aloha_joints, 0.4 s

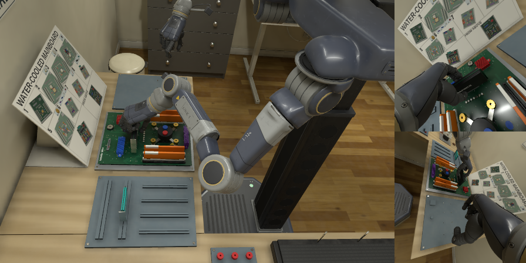R joints 90 90 -101 106 118 -55 -57, 384 -306 162, 0 0 -100, 50 87 0, 32, tips 15 15 109, 16 80 109, 6 44 74, -10 40 66, -21 39 60. L joints 20 45 -81 92 7 -79 66, 512 8 59, 8 0 -100, -100 0 -8, 25, tips 15 -27 124, 23 -67 125, 6 -67 125, -10 -41 64, -21 -38 58. Torso joints 609. Base. Camera 424 746 825, -12 -69 -72, -99 6 10
[0.343, 0.781, -1.418, 1.598, 0.121, -1.387, 1.155, 0.26, 0.015, -0.027, 0.124, 0.023, -0.067, 0.125, 0.006, -0.067, 0.125, -0.010, -0.041, 0.064, -0.021, -0.038, 0.058, 1.573, 1.574, -1.768, 1.845, 2.059, -0.958, -0.995, 0.33, 0.015, 0.015, 0.109, 0.016, 0.080, 0.109, 0.006, 0.044, 0.074, -0.010, 0.040, 0.066, -0.021, 0.039, 0.060, 0.609, 0.000, 0.000, 0.000]

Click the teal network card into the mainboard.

[0.324, 0.819, -1.368, 1.643, 0.162, -1.457, 1.130, 0.26, 0.015, -0.026, 0.125, 0.023, -0.067, 0.125, 0.006, -0.067, 0.125, -0.010, -0.040, 0.066, -0.021, -0.039, 0.059, 1.573, 1.573, -1.768, 1.845, 2.059, -0.957, -0.995, 0.33, 0.015, 0.015, 0.109, 0.016, 0.080, 0.109, 0.006, 0.044, 0.074, -0.010, 0.040, 0.066, -0.021, 0.039, 0.060, 0.609, 0.000, 0.000, 0.000]
